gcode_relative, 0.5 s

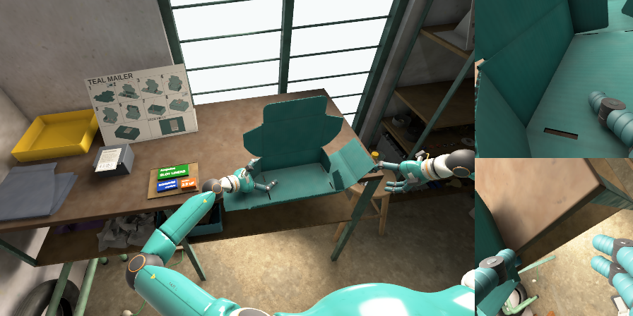R 508 -268 870, 49 39 -78, -40 -69 -60, 73, tips 0 -46 146, 12 45 146, -12 44 147. L 620 96 844, 41 -87 -29, -91 -34 -25, 67, tips 0 42 146, 12 -42 147, -12 -42 147. Base. Camera 31 228 1562, 69 -3 -72, -11 -99 -7

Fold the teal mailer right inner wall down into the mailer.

T1 G91 G1 X-16.4 Y80.8 Z48.1 A2.2 B12.0 C-19.1 S74.3
T2 G91 G1 X0.0 Y0.0 Z0.0 A0.0 B0.0 C0.0 S69.3
